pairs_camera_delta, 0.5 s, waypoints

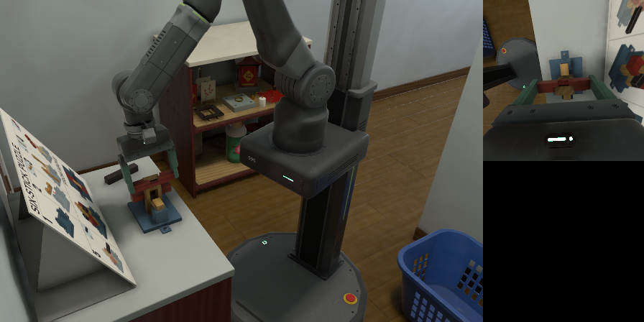R -208 45 1045, 12 89 45, -86 31 -40, 99. Camera 738, 3 -83 -55

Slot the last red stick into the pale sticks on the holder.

position x=-1 y=+23 z=+15 rotation rx=-2.0 ry=-1.9 rz=+2.7 grip=-10
